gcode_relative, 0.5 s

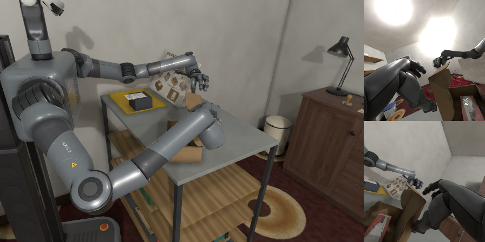R 597 -112 1032, 13 72 -68, 34 61 71, 56, tips 17 -3 123, 28 95 125, 6 44 75, -13 40 67. L 654 149 1039, -17 -73 -66, -23 68 -69, 81, tips 17 2 123, 28 -95 124, 6 -96 125, -13 -40 67. Base. Camera 307 -894 1447, 23 86 -46, 97 -23 5

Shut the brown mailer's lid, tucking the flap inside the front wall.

T1 G91 G1 X0.0 Y0.0 Z0.0 A0.0 B0.0 C0.0 S55.9
T2 G91 G1 X-8.1 Y-24.0 Z-7.2 A-0.4 B-0.4 C-0.4 S81.1
